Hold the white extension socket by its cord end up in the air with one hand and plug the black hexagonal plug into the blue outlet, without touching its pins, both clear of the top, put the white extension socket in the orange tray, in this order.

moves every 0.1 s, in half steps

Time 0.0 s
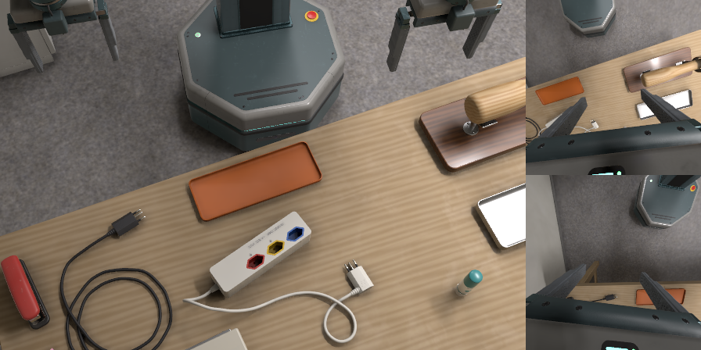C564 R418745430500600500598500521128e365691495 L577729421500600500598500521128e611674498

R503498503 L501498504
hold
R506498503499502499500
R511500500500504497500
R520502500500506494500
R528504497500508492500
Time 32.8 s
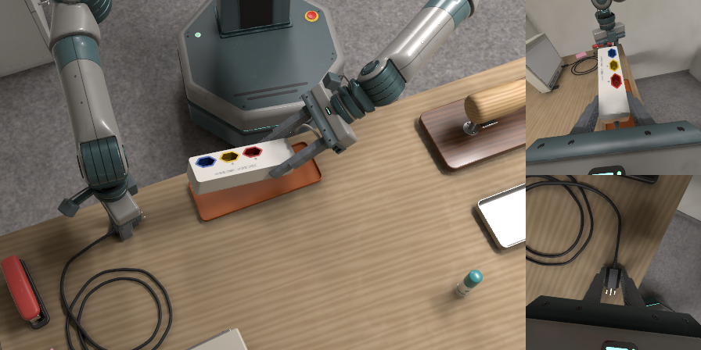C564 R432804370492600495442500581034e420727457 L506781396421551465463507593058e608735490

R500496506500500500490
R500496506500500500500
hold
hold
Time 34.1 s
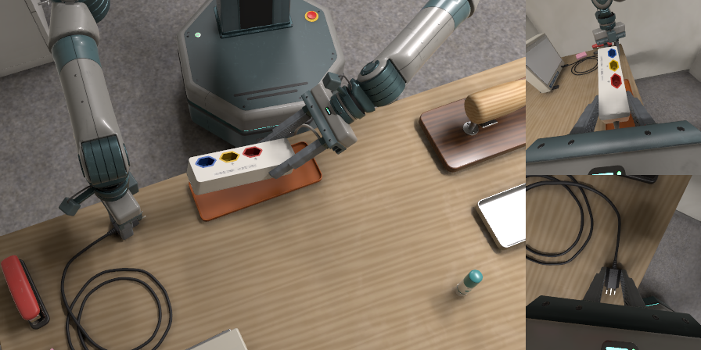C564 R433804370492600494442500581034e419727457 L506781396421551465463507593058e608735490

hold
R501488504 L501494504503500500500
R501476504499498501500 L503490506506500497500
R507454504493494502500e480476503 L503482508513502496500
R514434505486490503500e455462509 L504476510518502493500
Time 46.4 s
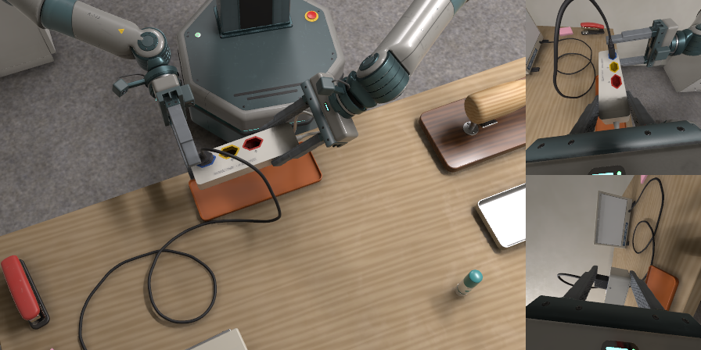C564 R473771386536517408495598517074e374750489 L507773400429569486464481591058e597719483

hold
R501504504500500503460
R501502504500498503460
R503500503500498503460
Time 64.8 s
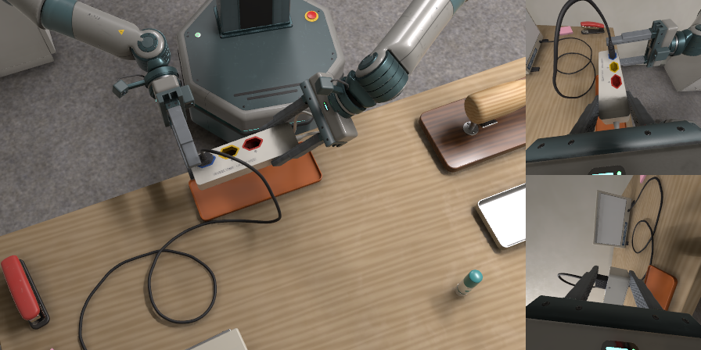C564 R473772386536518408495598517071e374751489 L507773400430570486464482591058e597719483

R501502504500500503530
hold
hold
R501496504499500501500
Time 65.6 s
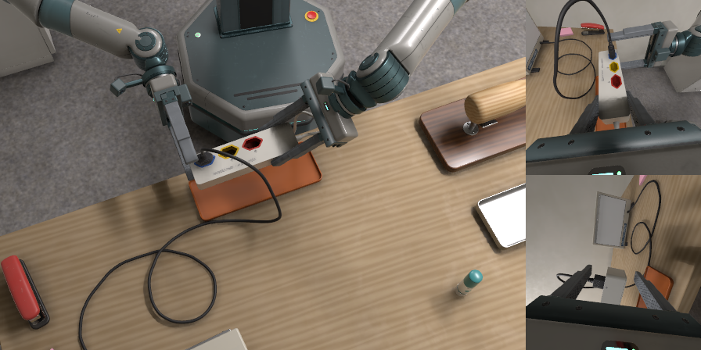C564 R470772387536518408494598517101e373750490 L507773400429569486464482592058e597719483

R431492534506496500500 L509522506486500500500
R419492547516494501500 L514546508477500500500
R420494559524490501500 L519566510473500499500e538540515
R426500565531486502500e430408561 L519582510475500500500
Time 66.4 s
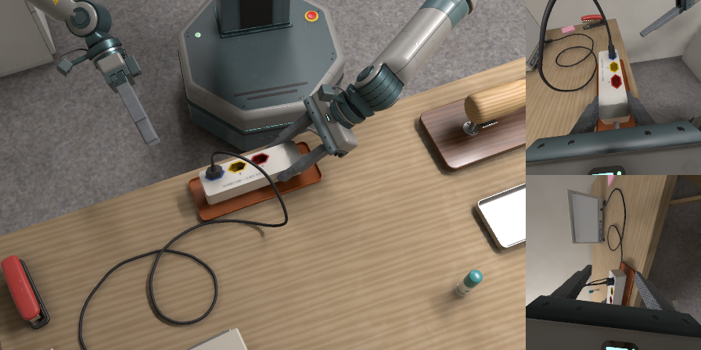C564 R450776404547545424488588545101e354729507 L510795401430566473464500593058e606731488

R490544551544480501500 L503538503
R492546551544480501500 L500522503
R492546551544482501500 L500510503
R494544552545480502500e507470484
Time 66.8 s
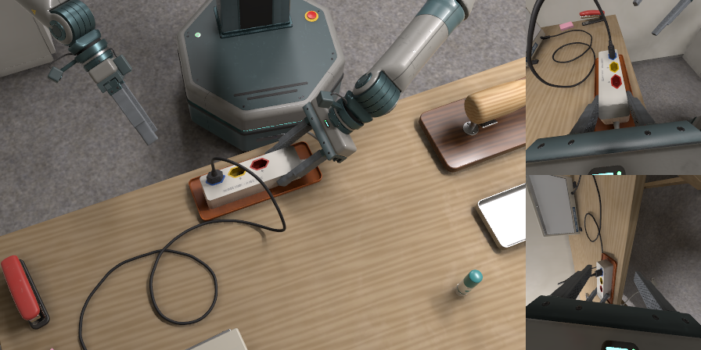C564 R448784412554562443482575564101e353722508 L510799401430566473464500593058e605735488

R495544554545480502500e510480481 L503500503
R497542555545480502500e512486476 L503498503499500501500
R497544555544480501500
R495540554542480499500
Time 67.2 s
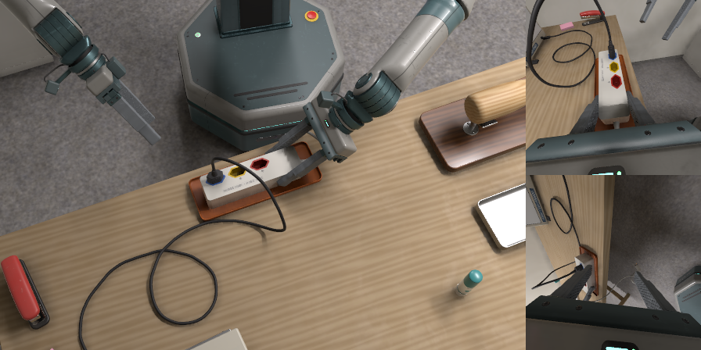C564 R447792420558574466474557578101e354719506 L510799401430565472464500593058e605735488

R497536550540482499500
R496528541533486501500
R498518531524490501500
hold
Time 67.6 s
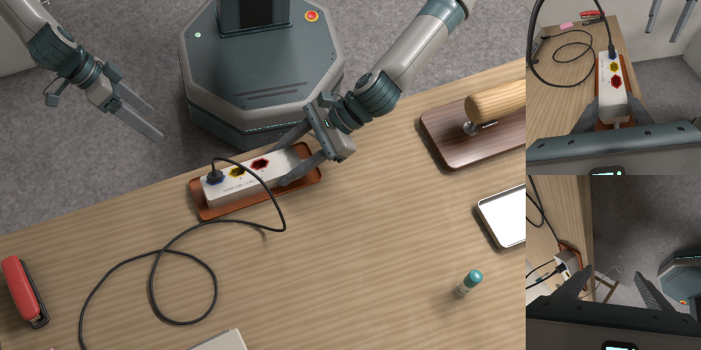C564 R446797426561578485467542585101e356720503 L510799401429565472464500593058e605735488

R502502510506496500500
hold
hold
hold
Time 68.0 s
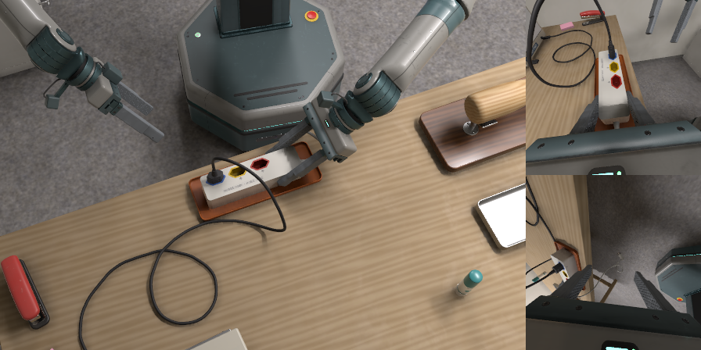C564 R446797427561578486466541585101e356720502 L510799401430565472464500593058e605735488

hold
hold
hold
hold
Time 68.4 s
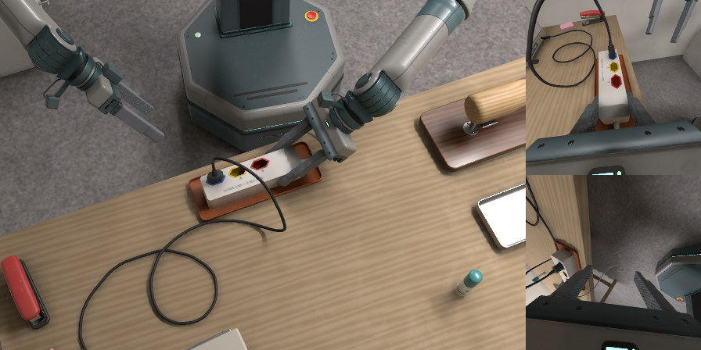C564 R446797427561578486466541585101e356720502 L510799401430565472464500593058e605735488

hold
hold
hold
hold
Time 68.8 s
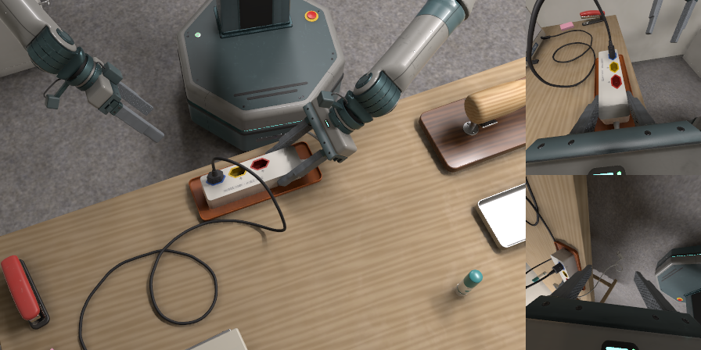C564 R446797427561578486466541585101e356720502 L510799401430565472464500593058e605735488

hold
hold
hold
hold
R510512507504502499460
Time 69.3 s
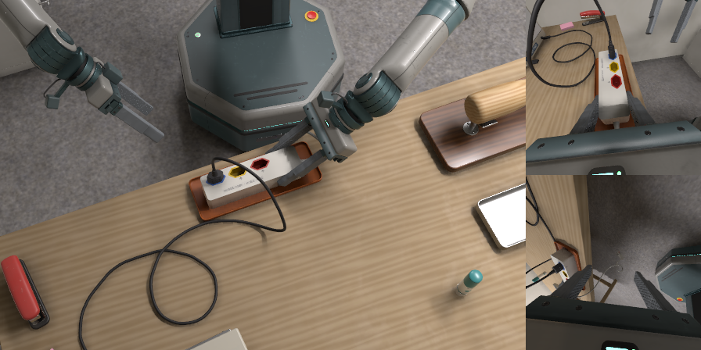C564 R446797427561578486466541585101e356720502 L510799401430565472464500593058e605735488

R523528511508506497460
R544556520514510494460
R561578526520514491462
R577598533522516488500e539542454
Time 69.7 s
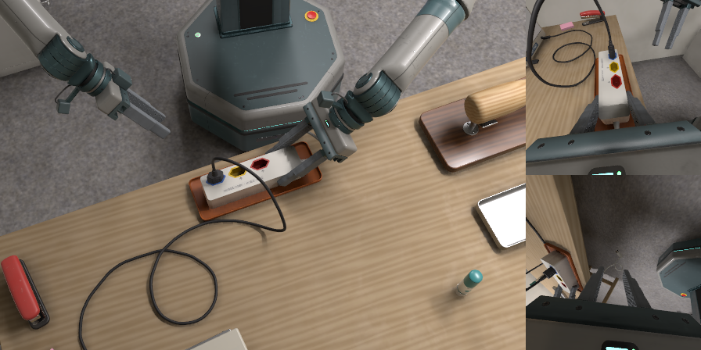C564 R452805429563577489471536589031e359723499 L510799401430565472464500593058e605736488

R583606533525518488500e546550450
R585610535525520488500e553552445
R585610535525520488500
R585608533525520488500
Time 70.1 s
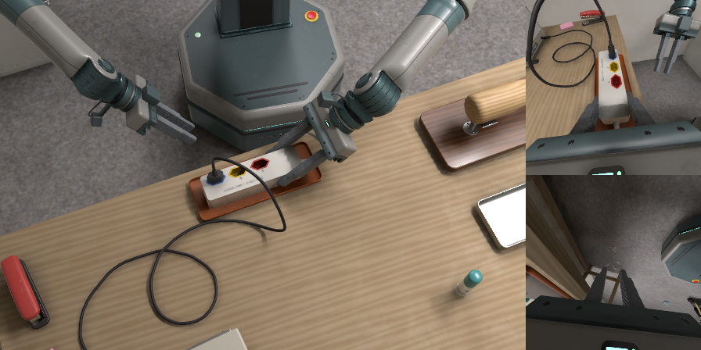C564 R465823434567574493483524596030e366732491 L510799401430565472464500593058e605735488

R585606527527520487500
R588602515527518487500
R589598506525518488500
R590594496525518488500e584594467
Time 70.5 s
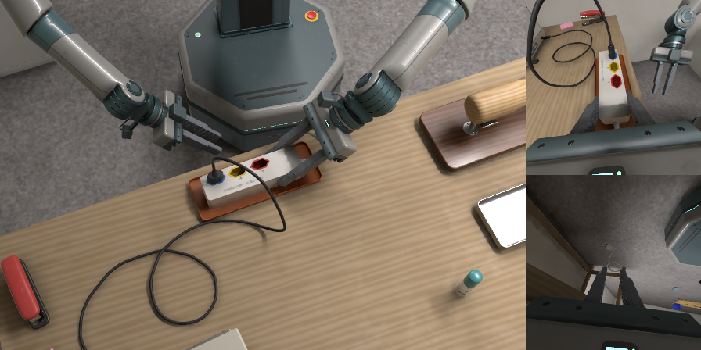C564 R479840437572570497495509599030e377746484 L510799401430565472464500593058e605735488

R590592490525520488500e589594472
R592592486525520488500
R592592486524520490500
R592588486524518490500
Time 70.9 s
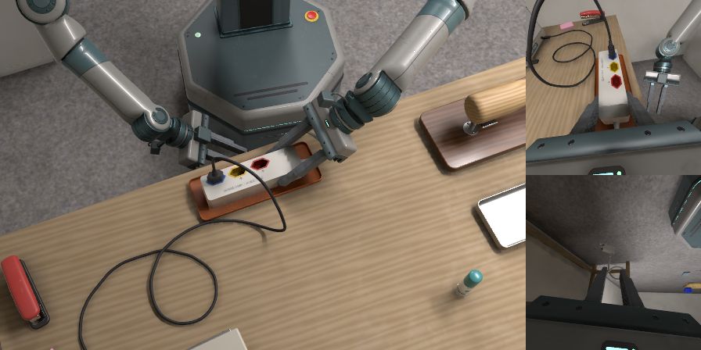C564 R494856435576565500505494600030e391762481 L510799401430565472464500593058e605735488

R585584487521518490500
R569568489520516491500e587588514
R551550493514512494500
R530528495
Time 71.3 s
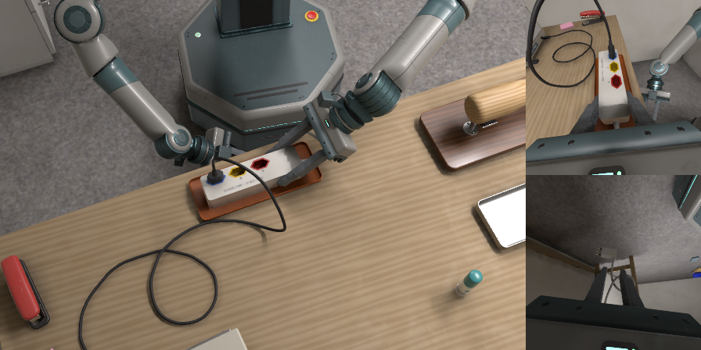C564 R506868433580560501513482597030e406776482 L510799401430565472464500593058e605735488

hold
hold
hold
hold
hold
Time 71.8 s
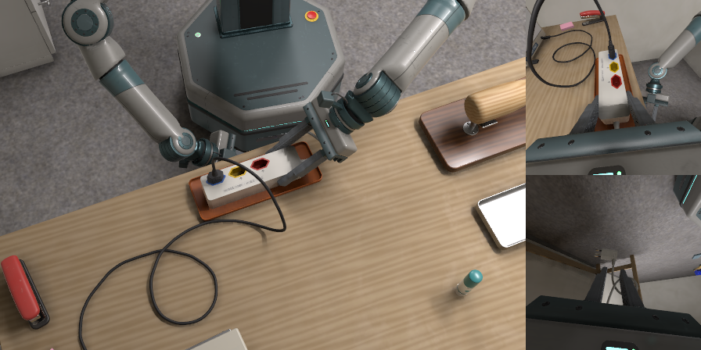C564 R508870432580560500514481597030e408778482 L510799401429565472464500593058e605735488

hold
R500498500
hold
R500498500
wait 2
R508502500500500503494
R520508500500498506500
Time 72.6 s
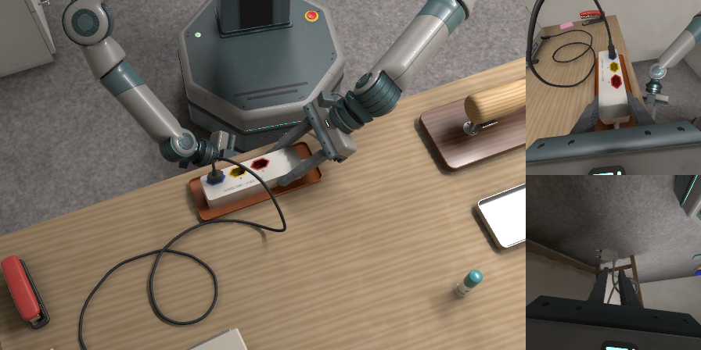C564 R508871432580561500514481597024e408778482 L510799401430565472464500593058e605735488

R537518499499496507500
R547526498500496508500
R548532499
R542530502
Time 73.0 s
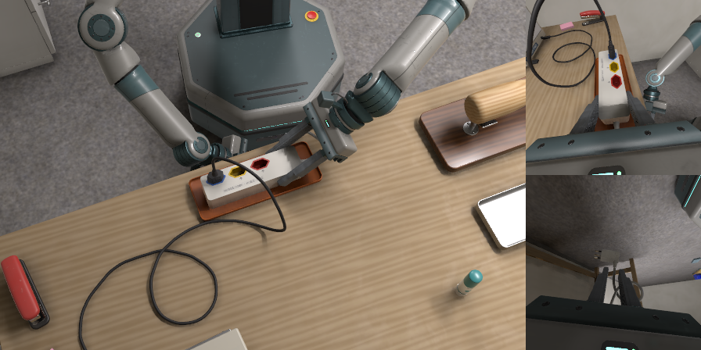C564 R516875431577563502513481597024e416780480 L510799401429565472464500593058e605735488

R531522502
R520514502499500501500
R510506501
hold
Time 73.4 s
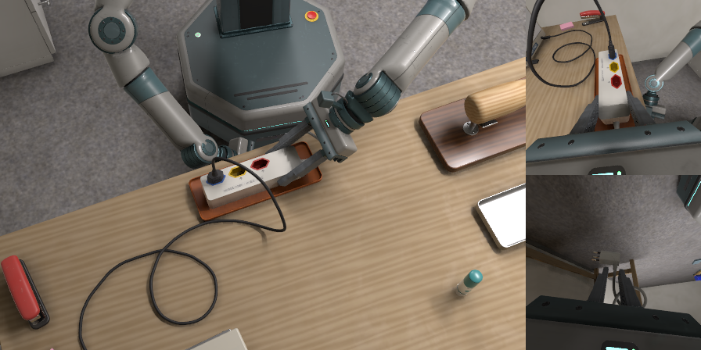C564 R519878432577564502513481597024e421782480 L510799401429565472464500593058e605735488

hold
hold
R501498501500500500476
hold
hold
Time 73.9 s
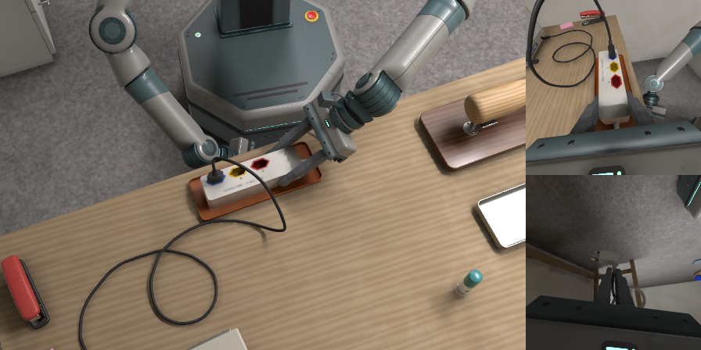C564 R519878432577564502513481597008e422782480 L510799401429565472464500593058e605735488

hold
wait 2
R492488509499498501500
R483476517496494504500e473474488
R467456532492488506500e443450481
